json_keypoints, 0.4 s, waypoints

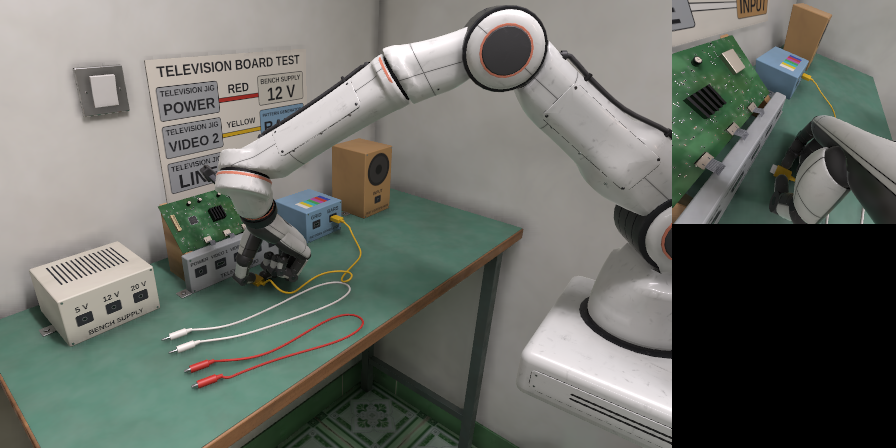R 691 244 2, 28 21 -94, -6 -97 -24, 4, tips 25 48 155, 26 82 156, 10 62 95, -14 59 84, -31 58 76. Base. Camera 45 789 508, 57 -71 -41, -78 -63 0
{"arm": {"points": [657.8, 218.7, 114.6, 691.9, 255.5, 4.9, 690.4, 232.7, -0.6], "thumb": [25.0, 47.6, 154.9], "index": [25.5, 82.5, 156.5], "middle": [9.5, 62.2, 94.5], "ring": [-14.0, 59.1, 84.4], "little": [-30.5, 57.5, 76.4]}, "base": [0.0, 0.0, 0.000]}

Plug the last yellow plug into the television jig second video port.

{"arm": {"points": [657.5, 242.0, 112.9, 690.2, 259.6, -2.2, 688.4, 230.6, -3.4], "thumb": [25.0, 43.0, 154.8], "index": [25.5, 86.6, 156.4], "middle": [9.5, 62.2, 93.5], "ring": [-14.1, 59.3, 83.7], "little": [-30.2, 57.6, 75.7]}}
